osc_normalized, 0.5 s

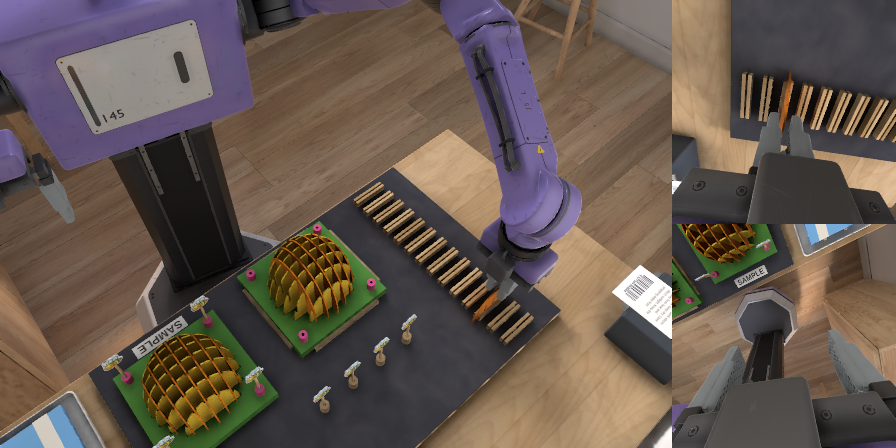R 340 -199 302, 0 0 -100, 0 -100 0, 94. L 593 374 92, 0 1 -100, -97 -23 0, 12. Base. Camera 847 -24 847, -51 24 -82, 44 90 -1

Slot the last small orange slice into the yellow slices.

[0.000, 0.000, 0.000, 0.000, 0.000, 0.000, -1.00, 0.000, 0.002, -0.009, 0.000, 0.000, 0.000, 1.00, 0.000, 0.000, 0.000]
